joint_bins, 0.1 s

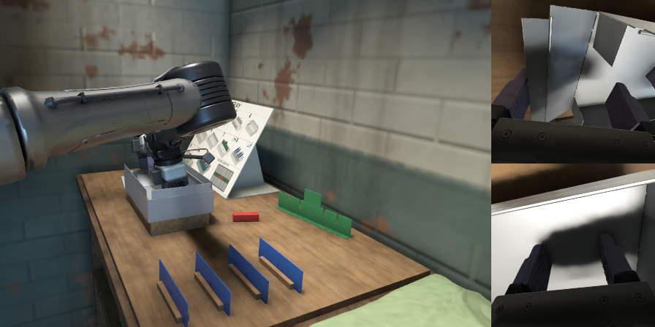R joints 97 11 -115 78 -87 69 94, 604 -34 866, 14 -7 -99, -46 -89 0, 64. L joints 76 15 -63 44 81 -96 0, 687 151 890, -13 -26 -96, -43 -85 29, 94. Torso joints 255. Camera -37 -682 1203, 80 54 -26, 57 -82 3

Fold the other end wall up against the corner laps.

128 128 128 128 128 128 128 174 129 128 129 133 129 125 133 254 128
